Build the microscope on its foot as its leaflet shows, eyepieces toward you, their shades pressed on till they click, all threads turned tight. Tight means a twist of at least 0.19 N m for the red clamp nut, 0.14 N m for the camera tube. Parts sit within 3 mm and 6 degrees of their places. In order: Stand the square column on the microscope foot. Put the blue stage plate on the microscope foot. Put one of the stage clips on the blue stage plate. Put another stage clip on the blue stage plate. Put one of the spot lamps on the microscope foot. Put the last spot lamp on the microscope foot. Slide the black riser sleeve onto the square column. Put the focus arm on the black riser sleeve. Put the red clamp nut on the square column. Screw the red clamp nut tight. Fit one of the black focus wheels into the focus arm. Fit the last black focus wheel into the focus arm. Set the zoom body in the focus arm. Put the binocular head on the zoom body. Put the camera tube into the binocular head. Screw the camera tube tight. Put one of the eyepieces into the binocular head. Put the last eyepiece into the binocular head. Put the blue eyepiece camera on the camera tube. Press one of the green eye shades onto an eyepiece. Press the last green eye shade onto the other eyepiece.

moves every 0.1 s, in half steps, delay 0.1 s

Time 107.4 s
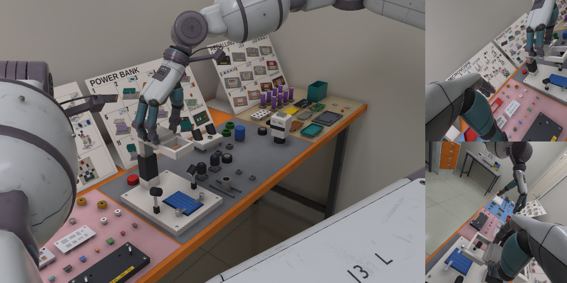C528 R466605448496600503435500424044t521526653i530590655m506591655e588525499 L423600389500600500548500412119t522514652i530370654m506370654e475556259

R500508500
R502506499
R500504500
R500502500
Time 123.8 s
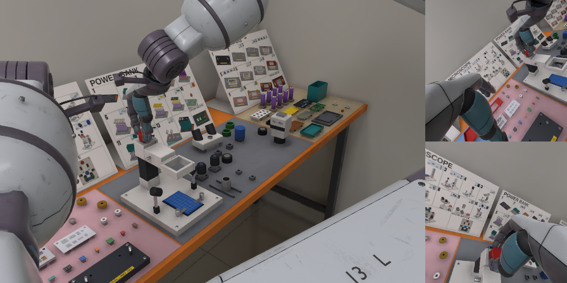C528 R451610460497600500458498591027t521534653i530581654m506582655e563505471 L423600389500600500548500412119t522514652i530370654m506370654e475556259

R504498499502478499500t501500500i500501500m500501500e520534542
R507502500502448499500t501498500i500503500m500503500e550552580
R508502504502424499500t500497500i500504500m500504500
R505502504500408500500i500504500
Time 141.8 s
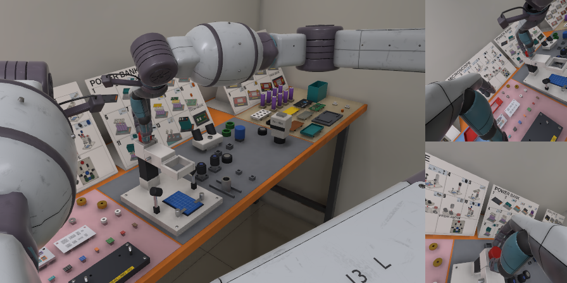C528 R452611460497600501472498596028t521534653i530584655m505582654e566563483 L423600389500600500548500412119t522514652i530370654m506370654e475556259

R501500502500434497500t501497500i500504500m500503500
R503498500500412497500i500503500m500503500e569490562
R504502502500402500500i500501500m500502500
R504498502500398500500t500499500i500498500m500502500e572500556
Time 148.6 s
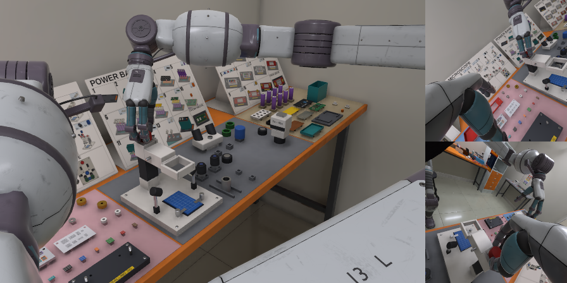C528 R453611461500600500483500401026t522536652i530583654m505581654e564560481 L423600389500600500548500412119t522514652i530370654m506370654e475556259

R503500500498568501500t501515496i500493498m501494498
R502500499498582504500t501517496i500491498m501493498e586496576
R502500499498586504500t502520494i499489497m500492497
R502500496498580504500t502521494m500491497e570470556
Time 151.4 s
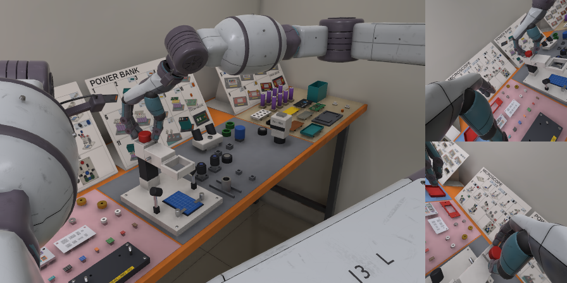C528 R453611459499600502404499528035t522531653i530586654m505587655e584560498 L423600389500600500548500412119t522514652i530370654m506370654e475556259

R500500503498422501500e512510506
R499500506497424502500
R500500503497426500500t500499500
R500500503499426498500
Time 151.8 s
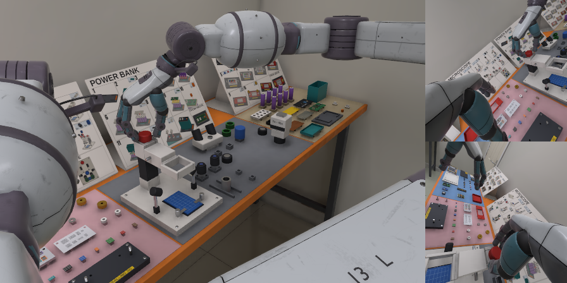C528 R453611460499600501406499466036t522530653i530586654m505587655e586563499 L423600389500600500548500412119t522514652i530370654m506370654e475556259

R498498501499426498500
R498502501499422498500e446504460
R498500501500418497500
R498498501500416497500t500501500i500499500m500496499e420482437
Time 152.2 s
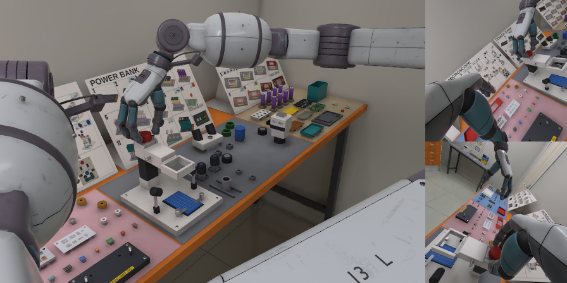C528 R453611460499600500431500427036t522530653i530586654m505587655e579565494 L423600389500600500548500412119t522514652i530370654m506370654e475556259

R499500498500422497500t500504500i500501500m500494499
R497498500500436497500
R499498498500464497500t500504500m500495500
R500498500500496497500t500503500m500501500
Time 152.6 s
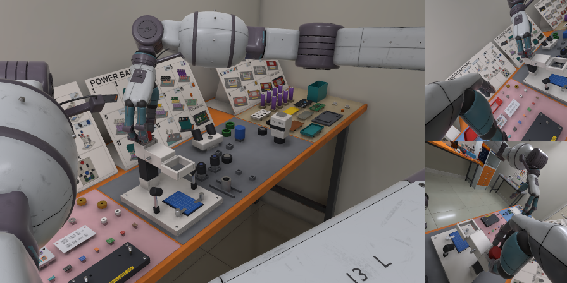C528 R453611461499600500478500402031t522532653i530587654m505582654e564562482 L423600389500600500548500412119t522514652i530370654m506370654e475556259

R502500503502530499500t499500500i499499500m500501500
R503500500500558500500t500508498i499494499m501497499e562510559
R503500500498576501500t501515496i499489498m501494498e580502573
R503498498498586501500t502521494i500486497m501492498e584486573
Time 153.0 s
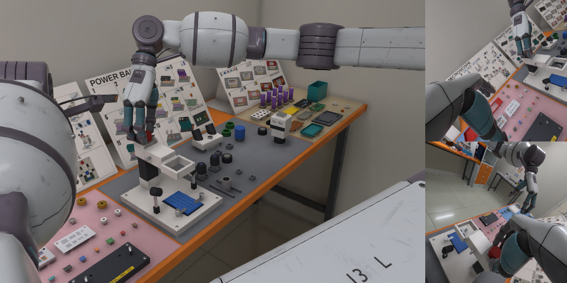C528 R453611461501600501457501410027t521535653i530584654m506582654e572562489 L423600389500600500548500412119t522514652i530370654m506370654e475556259

R503498498498584504500t503522493i500486496m500491497
R502498496498576504500
R500498497498572504500t504522494m500490497e546468536
R500498497498572504500t504521494
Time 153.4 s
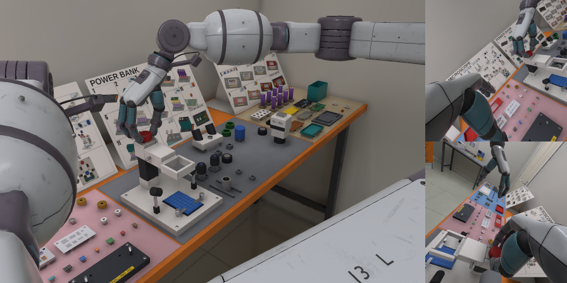C528 R453611460500600500415501447025t520537652i530583654m506581654e584557499 L423600389500600500548500412119t522514652i530370654m506370654e475556259

R500498497498570504500m501491497e527498517
R500498497498570504500t503520494i499488497m501492497e512536503
R500500497498572501500t503518495i499489497
R498500497498576501500m500493497
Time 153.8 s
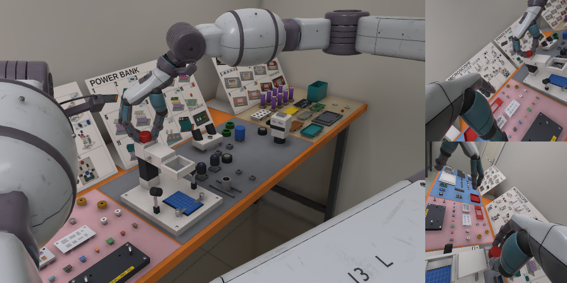C528 R453611460499600499400499495024t521537652i530583654m506580654e587560500 L423600389500600500548500412119t522514652i530370654m506370654e475556259

R498498497500580503500t503517495i500489497
R498498497501588502500t502517496i500490498
R498500497501596502500t502516496
R495500496501602502500e426498445
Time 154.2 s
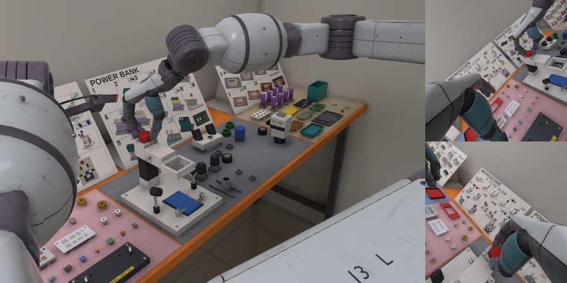C528 R453611460498600499414499552025t521536653i530583654m505580654e580560495 L423600389500600500548500412119t522514652i530370654m506370654e475556259

R496500498502600499500t502511497i499494498m500496498
R496498498502588499500t501503500i500499500m500499500
R496498498502568499500t500499500i500501500m500501500e443502445
R499500498504538499500
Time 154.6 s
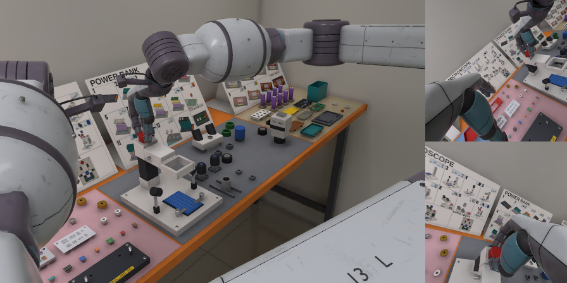C528 R452611460497600500464499593027t521535653i530584655m505581654e567561484 L423600389500600500548500412119t522514652i530370654m506370654e475556259

R500500500504506499500t501500500i500501500m500501500
R503500500502470499500t501500500i500501500m500501500
R503500500502440499500t501497500i500503500m500503500e544492545
R504500502502416499500
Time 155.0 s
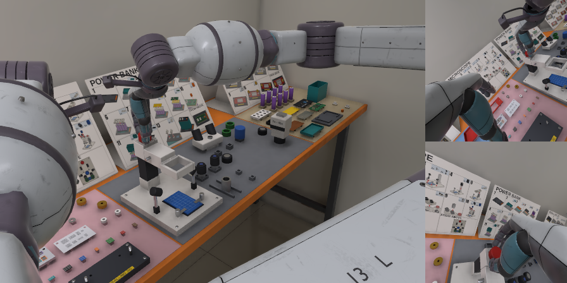C528 R452611459498600501460498592029t521534653i530585655m505583655e569560487 L423600389500600500548500412119t522514652i530370654m506370654e475556259

R504500502502404499500i500501500e575492564
R504500502500400500500t500498500m500502500
R504498502497402500500i500499500e564494548
R502498503497410500500e551488537
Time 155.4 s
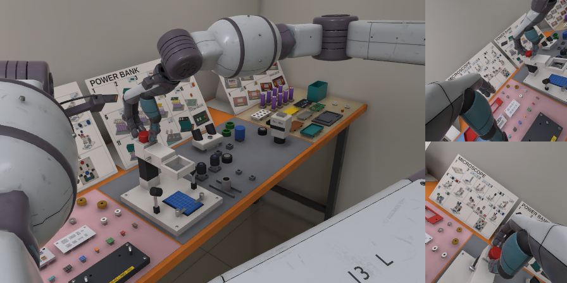C528 R453611459499600502412498547035t521531653i530587655m505585655e583559497 L423600389500600500548500412119t522514652i530370654m506370654e475556259

R501496504498418501500t500499500m501501500
R500498503498422501500
R500500503497426500500e507512503
R500500503497428500500
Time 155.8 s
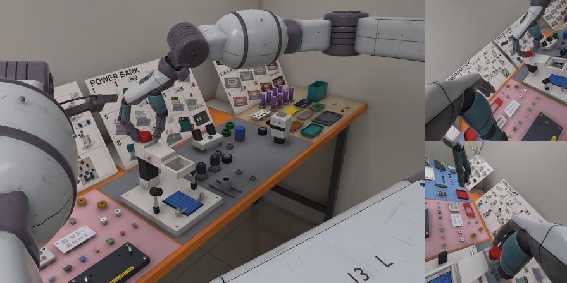C528 R453611460499600502401499490036t521530653i530586655m506587655e587559500 L423600389500600500548500412119t522514652i530370654m506370654e475556259

R500500503497428500500
R500502503497426500500
R498500501499426498500
R498500501499422498500e444502459
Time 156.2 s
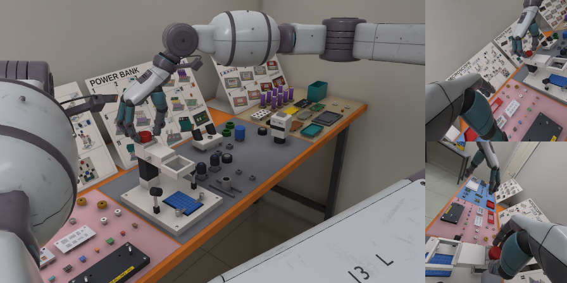C528 R453611460499600500419499442036t521530653i530586655m506587655e582564496 L423600389500600500548500412119t522514652i530370654m506370654e475556259

R498500501500416497500
R498498501500416497500t500502500i500497500m500497500
R499500498500422497500t500504500i500499500m500495500e419484428
R497500500500440497500t500504500m500495500
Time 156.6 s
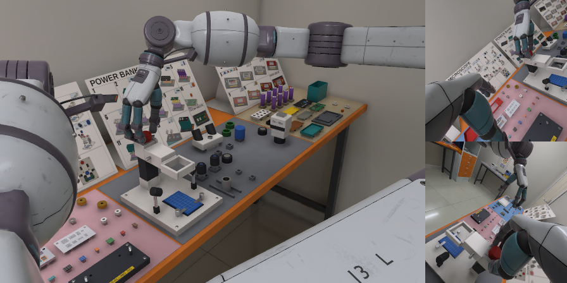C528 R453611461499600500463500407034t521531653i530585655m506585655e568562485 L423600389500600500548500412119t522514652i530370654m506370654e475556259

R499498498500466497500t500504500i500501500m500495500
Rt500503500m499500500
Rt500501500i500498500m500499500
Rt501508498i499493498m500497498
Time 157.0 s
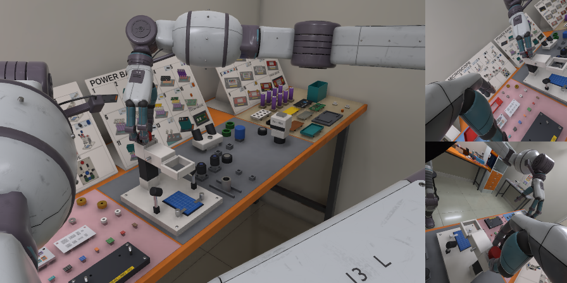C528 R453611461500600500484500401029t521534653i530586655m506582655e562560480 L423600389500600500548500412119t522514652i530370654m506370654e475556259

R500500500t502516495i499488497m501493497
Rt502518495i499488497m500492497
R500500500500510500500t501513496i500491498m500494498
R502500499500534500500t501513497
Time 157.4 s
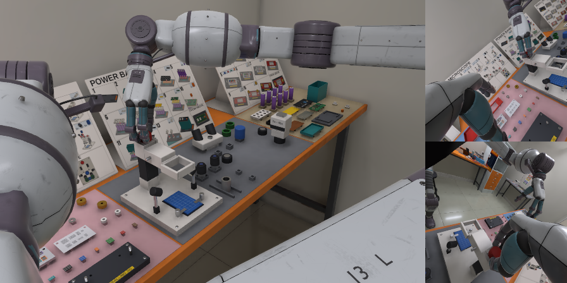C528 R453611461500600500483500401025t522536652i530583654m505581654e563561480 L423600389500600500548500412119t522514652i530370654m506370654e475556259

R503500500500560500500e564512562
R503500500500578503500t501514496e582500577
R502500499498586504500t502516495i499490497m501494498e585486574
R502500499498584504500t502518495i499489497m501493498
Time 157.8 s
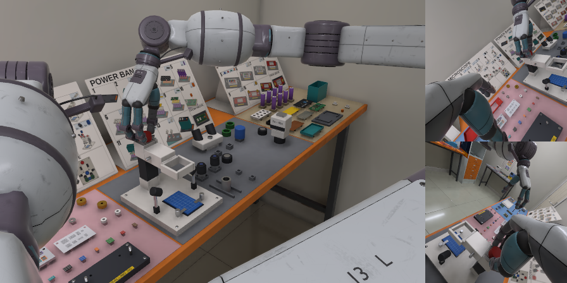C528 R453611461501600501449501414025t521536653i530582654m505581654e573561489 L423600389500600500548500412119t522514652i530370654m506370654e475556259

R502500499496576505500e562470549
R500500497498572504500
R500500497498570504500e536470526
R500500497498570504500e522504514
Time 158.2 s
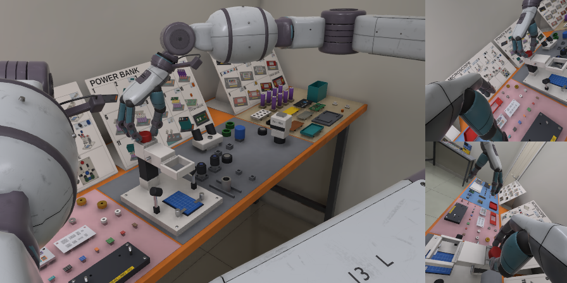C528 R453611460500600500411500454025t521536652i530582654m506581654e585555499 L423600389500600500548500412119t522514652i530370654m506370654e475556259

R500502497498570501500e511546502
R499502498498576501500e499562491
R499502498501584502500t502516496
R499500498501592502500
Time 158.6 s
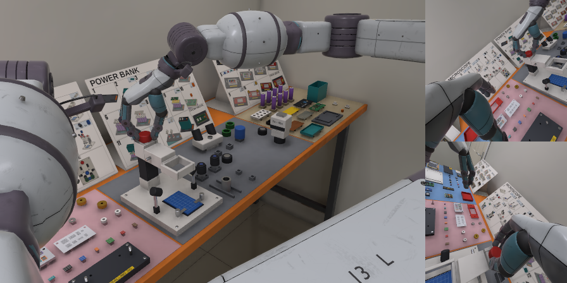C528 R453611460499600499401499511025t521537652i530582654m506581654e586562499 L423600389500600500548500412119t522514652i530370654m506370654e475556259

R499500498501596502500
R496502498501600502500
R496502498502602499500t502515496i500491498m500494498e421500438
R496500498502596499500t501507498i500496499m500497499
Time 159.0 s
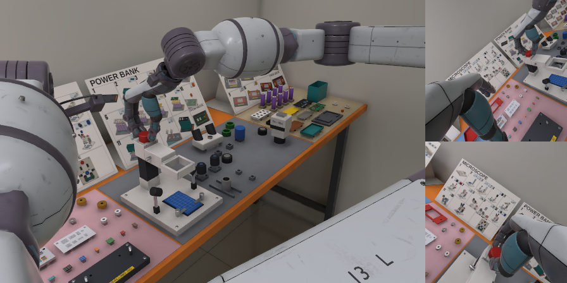C528 R452611460497600499430498571025t521536653i530582654m506581654e575564491 L423600389500600500548500412119t522514652i530370654m506370654e475556259

R497500500502582499500t500501500i500501500m500501500
R497500500503556498500t500499500
Ri500501500m500501500e474494474
R500502500503490498500t501499500i500501500
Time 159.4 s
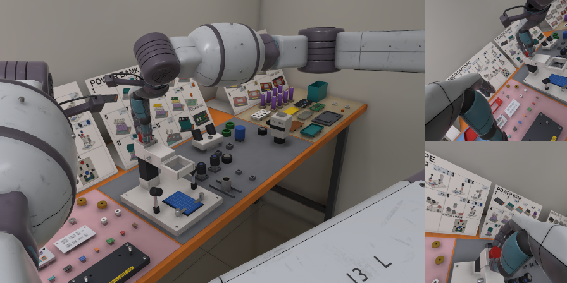C528 R452611459497600501472499596028t520534653i530584654m506583655e565564482 L423600389500600500548500412119t522514652i530370654m506370654e475556259

R503500500502458499500t501499500i500502500m500501500
R503500500500432500500t501497500i500503500m500503500e556494554
R504500502500410500500t500498500
R504500502500400500500i500501500e575494564
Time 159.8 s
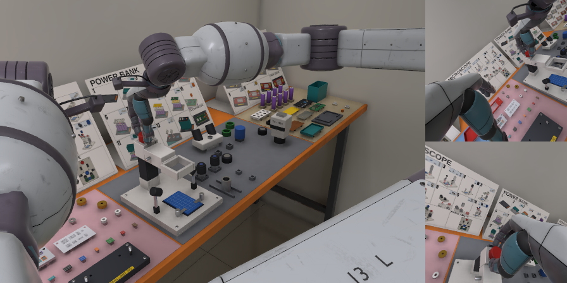C528 R452611459498600501442498581032t521532653i530586654m505585655e574563490 L423600389500600500548500412119t522514652i530370654m506370654e475556259

R504500502500400500500t500498500m500502500
R502496503498404501500i500499500e559486544
R502498503498412501500
R501496504498418501500e530492521
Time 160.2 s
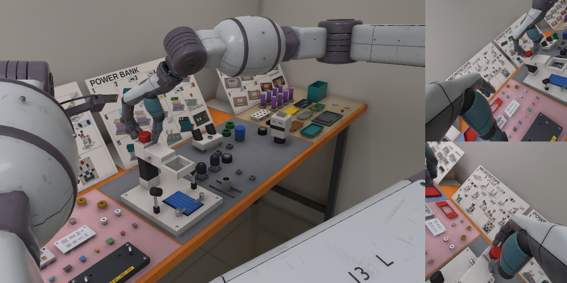C528 R453611459499600502403499525035t521531653i530586654m505587655e586560499 L423600389500600500548500412119t522514652i530370654m506370654e475556259

R501502502497422500500
R499498506497424500500
R499500506497426500500
R499500506497426500500
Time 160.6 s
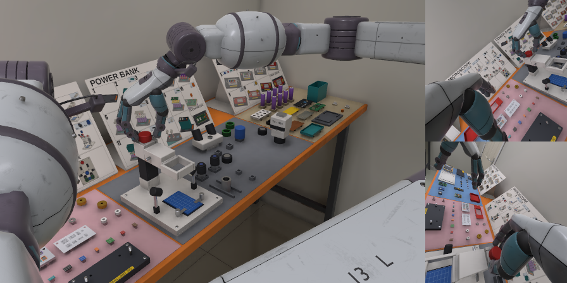C528 R453611460499600501403499476036t521530653i530586654m505587655e587561500 L423600389500600500548500412119t522514652i530370654m506370654e475556259

R500500503499426498500
R500500500499424498500e449508463
R498500501500420497500e436490452
R497498502500416497500m500498500
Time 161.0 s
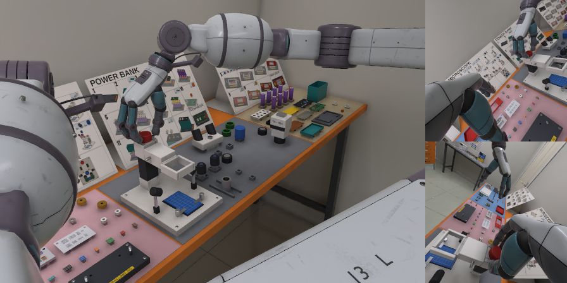C528 R453612460499600500428500430036t521530653i530586654m505587655e580566495 L423600389500600500548500412119t522514652i530370654m506370654e475556259

R497498500500420497500t500504501i500501501m500494500
R499500498500430497500
R499498498500454497500t500504500i500501500m500494499e449478450
R500498500500484497500i500497499m500499499
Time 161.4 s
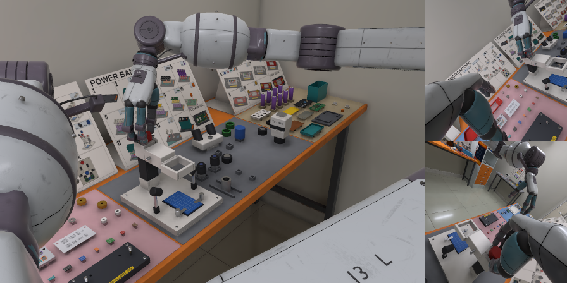C528 R453611461499600500480499402031t521533654i530587655m505582655e563562480 L423600389500600500548500412119t522514652i530370654m506370654e475556259

R501498502502520499500t501508498i500493499m501498499
R503498500502550499500t502516496i500489498m501495498
R503500500500574500500t502524492i499485496m501492497e574510570
R502500499498586501500t503522493e585494574
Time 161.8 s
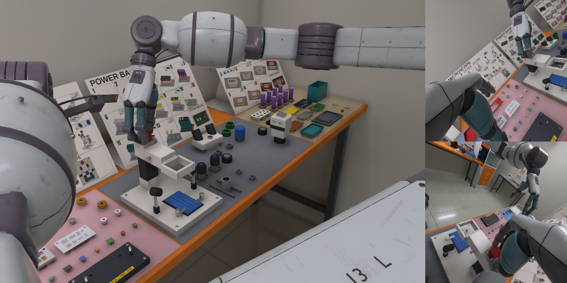C528 R453611461500600501468501405026t521535653i530583654m506581654e567563484 L423600389500600500548500412119t522514652i530370654m506370654e475556259

R503498498497584502500t503521494m500491498
R503498498498578504500t503520495e564476552
R500498497498574504500t503519495i500488497m500492498
R500498497498572504500t503518495
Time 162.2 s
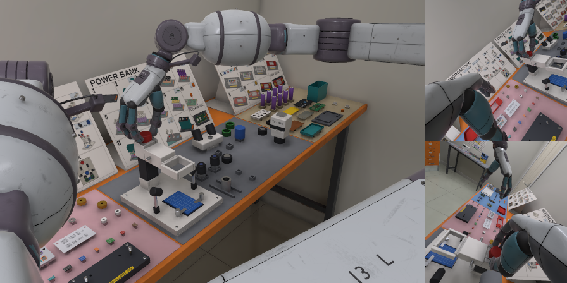C528 R453611460500600501417501444025t521536653i530583654m506580655e584558498 L423600389500600500548500412119t522514652i530370654m506370654e475556259

R502500499498570504500t502516495i500490497m500494497e530488521
R500500497500570503500t502515496i499491498m500494498e515524507
R500500497498572501500t502514496m500495498e503534498
R499498498498576501500
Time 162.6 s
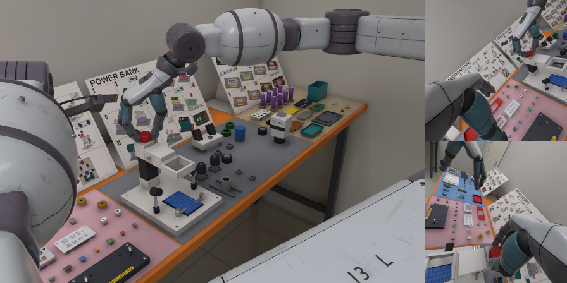C528 R453612460499600500400499491025t521536653i530583654m505580654e587560500 L423600389500600500548500412119t522514652i530370654m506370654e475556259

R499498498500578503500t502513497i500491498
R498500497501586502500
R498500497501594502500m501495498e446498462
R496500498501600502500i500492498
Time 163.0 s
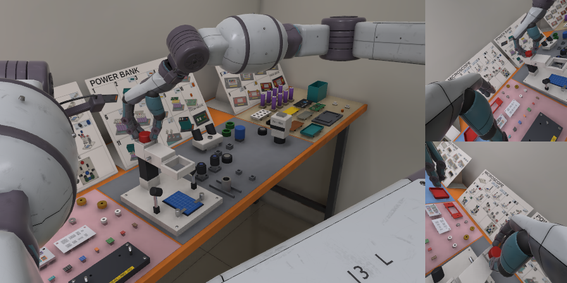C528 R453612460498600499408499539025t521536653i530583654m505580654e584561498 L423600389500600500548500412119t522514652i530370654m506370654e475556259

R496500498500602500500t502510498i500494499m501496499e421498438
R496500498502592499500t501504499i500498499m500498499
R496498498503576498500t500500499i499500500m499500500
R499498498503548498500t500499500i500501500m499501500
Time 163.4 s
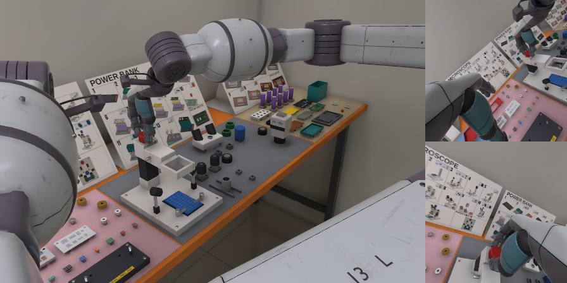C528 R452611460497600500460499592026t521535653i531583654m506581654e567562485 L423600389500600500548500412119t522514652i530370654m506370654e475556259

R500500500502516499500i500501500
R501500502502480499500t501499500i500502500m500501500e513490515
R503500500502448499500t501498500i500503500m500503500
R503500500502420499500t500497500i500504500m500504500e565490559
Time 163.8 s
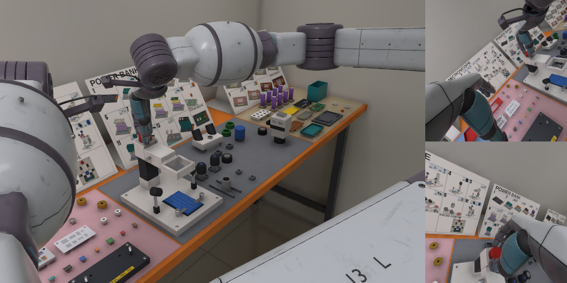C528 R452611460498600501463498593030t521533653i530585654m505582655e568561486 L423600389500600500548500412119t522514652i530370654m506370654e475556259

R503500500502402499500i500502500m500503500
R504498502500394500500t500498500e579498562
R505500504498394501500i500499500m501501500e571490555
R503498505498404501500e554484540
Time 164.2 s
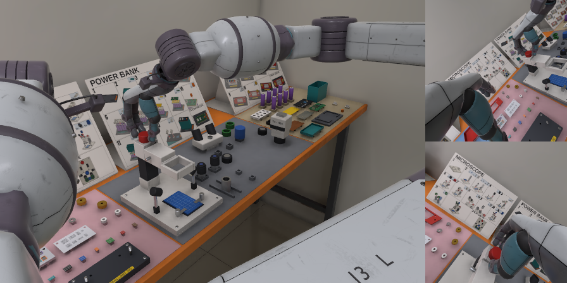C528 R452612459499600502412499548036t521531653i530587654m505586655e582559497 L423600389500600500548500412119t522514652i530370654m506370654e475556259

R501498504498418501500
R500496503496424501500
R501500502496426501500
R501500504497426500500e497518495
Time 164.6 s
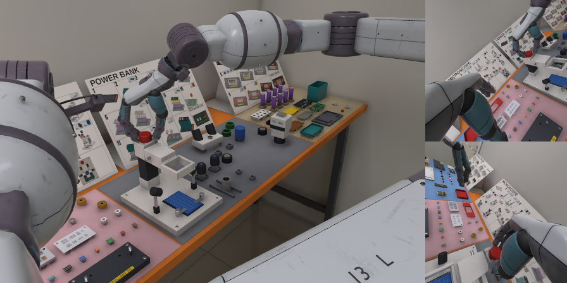C528 R453611460499600501400499490036t521530653i530587654m506587655e587559500 L423600389500600500548500412119t522514652i530370654m506370654e475556259

R500500503500428500500t500501500m500498500
R498500501499428498500t500504500i500496500m500495500
R498500501497432500500m500495500
R498498501497454500500t500504500i500501500m500495500
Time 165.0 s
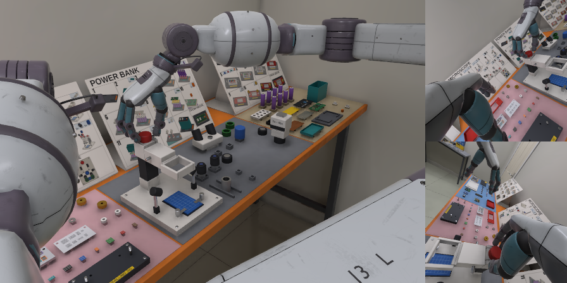C528 R453611460499600501418500443032t521532653i530585655m506584655e582564496 L423600389500600500548500412119t522514652i530370654m506370654e475556259

R500500500t500504500m500501500
Rt500499500i499499500m500499500
Rt501506499i499493499m500497499
Rt501514496i499488497m500493497
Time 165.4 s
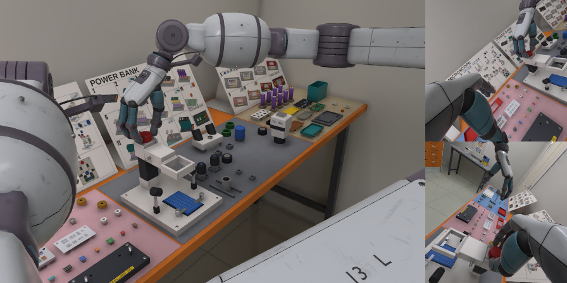C528 R453611460499600500427499432029t521534653i530585655m506583655e581565495 L423600389500600500548500412119t522514652i530370654m506370654e475556259

Rt502521494i500485496m500491497
Rt502516496i500490498m500494498
R500500500500512500500i500489498e509490509
R500500500500526500500m501494498
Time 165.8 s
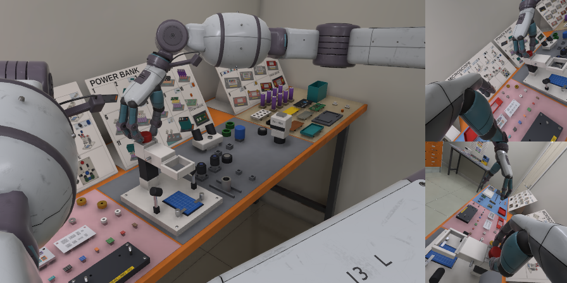C528 R453611460500600499426499432025t521536653i530582654m505581654e581564495 L423600389500600500548500412119t522514652i530370654m506370654e475556259

R500500500500534500500
R500500497498536501500t502517495
R502500499498536501500t503520494i499488496m500492497
R502500499498536501500t505523493i499487496m500491497e518480514
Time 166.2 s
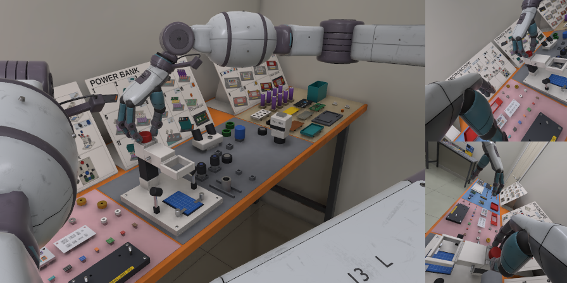C528 R453611460500600499412499452025t519536653i530581654m506581655e585562499 L423600389500600500548500412119t522514652i530370654m506370654e475556259

R499500498501536502500t506524493i499486496
R500500500501538502500t508524493
R502500499500538500500
R500500500500500500500
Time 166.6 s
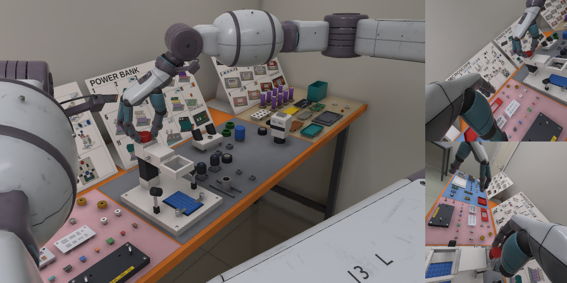C528 R453611460499600499403499476024t517537652i530581654m505581655e587558500 L423600389500600500548500412119t522514652i530370654m506370654e475556259

hold
hold
hold
hold
